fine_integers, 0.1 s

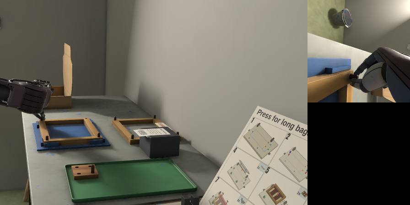R 360 327 42, 39 44 -81, -74 67 1, 1, tips 13 30 104, 14 49 105, 5 37 56, -8 35 50, -18 34 45. Base. Camera 456 -1288 474, 23 95 -22, 97 -22 5
36016,32737,4161,-10262,23328,3490,59,1302,2979,10446,1359,4918,10544,545,3677,5617,-802,3520,5008,-1767,3416,4521,0,0,0

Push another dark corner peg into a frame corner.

35995,32765,4442,-10261,23329,3490,370,1299,2679,10450,1361,5218,10551,543,3676,5627,-811,3532,4960,-1738,3417,4472,-2,-4,1
